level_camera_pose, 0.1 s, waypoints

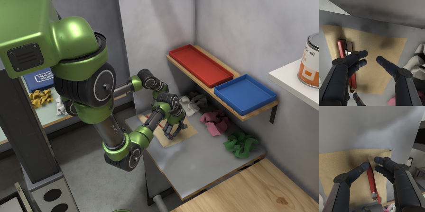R -9 1060 1039, -21 98 -6, -81 -21 -55, 11, tips 0 -15 145, 12 13 147, -12 14 146. L -57 1046 1225, 0 100 0, 84 0 55, 20, tips 0 19 145, 12 -18 147, -12 -18 147. Base. Camera 1997, -4 64 77, 100 7 0
R498765510479598494419479445011t500500500i500500500m500500500 L486762556500600500584500555020t500500500i500500500m500500500 B500500500

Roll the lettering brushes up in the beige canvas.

R499764511483598494418482445018t500496500i500504500m500504500 L487762557500600500583499556019m500499500
